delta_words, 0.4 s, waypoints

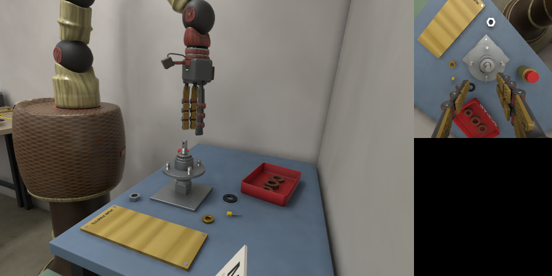R -28 153 646, 0 100 0, -44 0 90, 56. Base. Camera 378, 2 28 96, 100 -6 0

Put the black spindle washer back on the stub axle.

R right 88 down 45 near 8 ccw 10 B500500500
